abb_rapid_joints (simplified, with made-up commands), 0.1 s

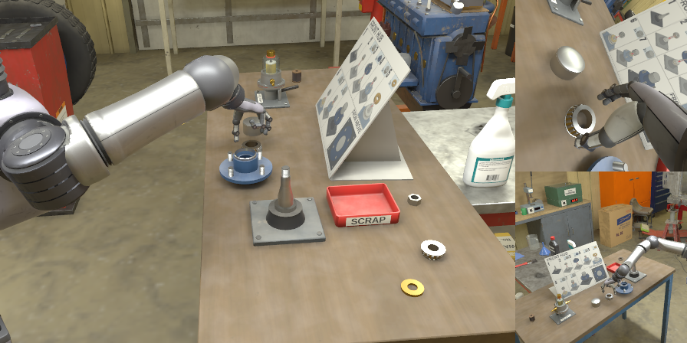R joints 106 10 61 77 73 61 -94, 606 41 48, 0 0 -100, 99 -16 0, 66, tips 13 -1 105, 20 78 105, 5 79 105, -8 34 56. Torso joints 741. Base. Camera -87 -842 619, 54 66 -52, 77 -64 -3
MoveAbsJ [105.9,9.5,61.2,77.0,72.6,60.9,-94.3], v10, fine, tool0;
g_MoveTo 66.4;
Set_thumb [12.8,-0.7,104.5];
Set_index [19.7,77.6,105.4];
Set_middle [5.2,79.0,105.3];
Set_ring [-7.9,33.6,55.9];
Set_torso [740.8];
Set_base [0.0,0.0,0.0];

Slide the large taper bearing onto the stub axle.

MoveAbsJ [103.7,8.7,59.7,76.4,70.4,59.2,-92.2], v150, fine, tool0;
g_MoveTo 61.9;
Set_thumb [12.7,3.3,104.5];
Set_index [19.7,75.6,105.6];
Set_middle [5.2,78.0,105.3];
Set_ring [-7.9,33.6,55.8];
Set_base [0.0,0.1,0.0];
